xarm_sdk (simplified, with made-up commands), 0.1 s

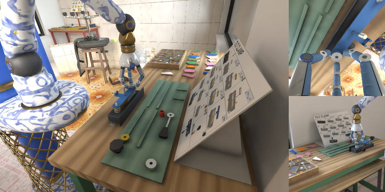R 404 205 934, 0 -1 -100, -100 -7 0, 38, tips 0 -27 146, 24 14 147, -23 14 147. Base. Camera 704 -356 1246, -34 79 -52, 93 36 -6
arm.set_servo_cartesian([404.5, 205.0, 933.5, 179.8, -0.3, -86.1])
arm.set_gripper_position(230)
arm.move_thumb(0.0, -27.0, 146.2)
arm.move_index(23.8, 13.8, 147.1)
arm.move_middle(-23.4, 13.7, 147.0)
base.move(0.0, 0.0, 0.0)

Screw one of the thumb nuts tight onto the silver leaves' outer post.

arm.set_servo_cartesian([404.6, 205.0, 931.3, 179.8, -0.3, -64.1])
arm.set_gripper_position(180)
arm.move_thumb(0.0, -23.0, 147.2)
arm.move_index(18.8, 10.8, 147.1)
arm.move_middle(-18.4, 10.7, 147.0)
base.move(0.0, -0.1, 0.0)
